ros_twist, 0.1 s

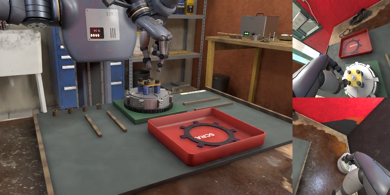R 460 -345 297, 0 0 -100, 92 -39 0, 96, tips 15 -12 123, 21 106 124, 4 106 125, -13 107 122, -28 104 102. L 440 61 136, 0 0 -100, -85 -53 0, 5, tips 17 -33 124, 15 -62 126, 7 -44 65, -10 -41 58, -22 -40 53. Camera 1060 -233 268, -87 38 -31, 40 92 2

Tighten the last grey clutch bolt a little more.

right_twist: {linear: {x: 0.000, y: 0.000, z: 0.000}, angular: {x: 0.00, y: 0.00, z: 0.00}}
right_gripper: {position: 0.096}
right_thumb: {thumb_x: 0.000, thumb_y: 0.000, thumb_z: 0.000}
right_index: {index_x: 0.000, index_y: 0.000, index_z: 0.000}
right_middle: {middle_x: 0.000, middle_y: 0.000, middle_z: 0.000}
right_ring: {ring_x: 0.000, ring_y: 0.000, ring_z: 0.000}
right_little: {little_x: 0.000, little_y: 0.000, little_z: 0.000}
left_twist: {linear: {x: 0.061, y: 0.009, z: -0.035}, angular: {x: -0.02, y: -0.01, z: 1.78}}
left_gripper: {position: 0.006}
left_thumb: {thumb_x: 0.000, thumb_y: 0.000, thumb_z: 0.000}
left_index: {index_x: 0.000, index_y: 0.000, index_z: 0.000}
left_middle: {middle_x: 0.000, middle_y: -0.025, middle_z: 0.028}
left_ring: {ring_x: 0.000, ring_y: 0.000, ring_z: 0.000}
left_little: {little_x: -0.010, little_y: 0.000, little_z: -0.007}
